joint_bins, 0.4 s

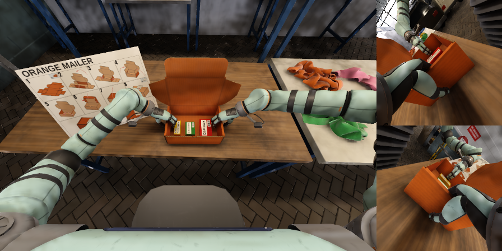R joints 77 67 -92 103 -57 37 99, 446 -146 832, 0 14 -99, 1 99 14, 27, tips 13 20 104, 18 59 105, 4 60 105. L joints 39 38 -31 101 107 -87 -23, 447 92 833, 0 -14 -99, 2 99 -14, 27, tips 13 -20 104, 18 -59 105, 4 -59 105. Torso joints 227. Base. Head 0 50. Camera 143 0 1335, 52 0 -86, 0 -100 0

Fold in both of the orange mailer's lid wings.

131 130 128 131 128 129 130 97 128 128 128 128 127 129 128 127 128 131 130 128 131 131 127 133 97 128 128 128 128 128 128 128 128 128 128 128 128 128 128 128
